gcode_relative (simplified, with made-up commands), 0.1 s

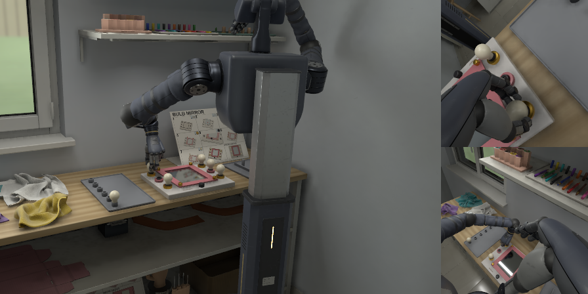R 288 -28 1459, -33 38 -87, 76 65 0, 96, tips 15 -12 123, 21 106 124, 4 106 125, -13 107 122, -28 104 102. L 495 317 837, 23 4 -97, 95 18 24, 31, tips 24 -24 124, 24 -69 125, 5 -70 125, -10 -40 57, -22 -40 52. Base. Camera -1413 619 1503, 91 -30 -28, -30 -95 5

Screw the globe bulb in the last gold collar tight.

T2 G91 G1 X-8.6 Y5.9 Z6.3 A0.0 B0.0 C3.8 S36.9
T2 M100 (thumb) -0.5 1.9 0.1
T2 M100 (index) 0.3 -2.0 0.0
T2 M100 (middle) 0.1 -2.1 0.2
